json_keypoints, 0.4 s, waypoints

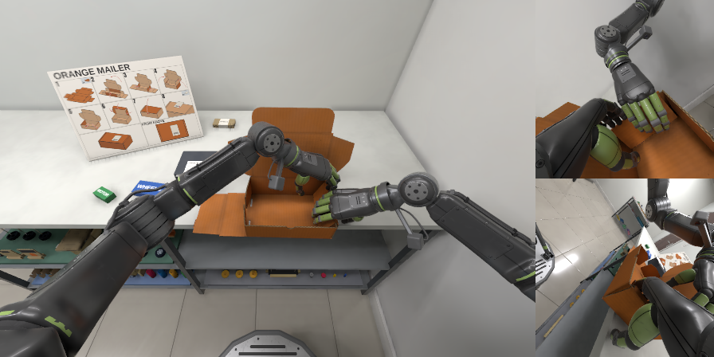R 422 -180 824, 28 13 -95, -4 99 12, 65, tips 15 12 124, 21 94 125, 4 90 125, -13 84 122, -27 84 109. L 478 -131 882, 10 -17 -98, 3 99 -17, 60, tips 15 -10 125, 21 -87 126, 4 -83 125, -12 -85 122, -27 -86 109. Base. Head 0 47. Camera 98 -1 1338, 68 0 -73, 0 -100 0
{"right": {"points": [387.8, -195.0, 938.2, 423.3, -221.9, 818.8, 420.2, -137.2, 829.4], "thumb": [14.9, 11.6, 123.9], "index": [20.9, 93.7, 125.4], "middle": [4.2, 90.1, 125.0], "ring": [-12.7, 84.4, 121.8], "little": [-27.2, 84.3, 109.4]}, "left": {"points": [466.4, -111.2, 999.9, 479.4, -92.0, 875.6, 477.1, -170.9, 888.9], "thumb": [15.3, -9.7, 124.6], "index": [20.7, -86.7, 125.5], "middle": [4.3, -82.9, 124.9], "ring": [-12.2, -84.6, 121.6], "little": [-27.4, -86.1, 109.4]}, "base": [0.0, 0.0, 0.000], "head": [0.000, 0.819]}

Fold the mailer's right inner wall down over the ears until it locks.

{"right": {"points": [390.4, -197.9, 936.6, 425.3, -219.0, 817.9, 422.7, -146.0, 826.9], "thumb": [15.1, 12.1, 124.0], "index": [20.9, 80.9, 125.5], "middle": [4.2, 81.9, 125.0], "ring": [-12.7, 80.0, 121.8], "little": [-27.3, 83.6, 109.2]}, "left": {"points": [468.6, -114.2, 1005.8, 480.9, -90.4, 883.2, 478.9, -163.5, 890.9], "thumb": [15.4, -9.8, 124.6], "index": [21.7, -70.2, 124.6], "middle": [3.7, -86.5, 125.9], "ring": [-12.3, -84.4, 121.5], "little": [-27.6, -85.6, 109.6]}, "base": [0.1, 0.0, 0.000]}
